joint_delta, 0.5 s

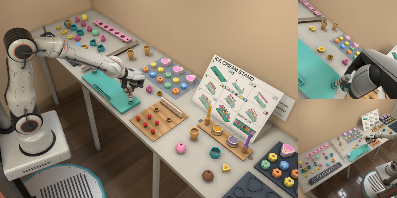R joints -3 7 123 35 24 -63, 591 102 125, -1 1 -100, 91 42 -1, 6, tips 22 47 176, 24 83 178, 9 63 89, -14 60 80, -31 59 72. Torso joints 482. Base. Camera 183 -987 1204, 31 64 -70, 90 -43 0

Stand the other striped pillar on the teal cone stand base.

R501513513575475434494t505537485i506462482m500499501r500500500l501500501
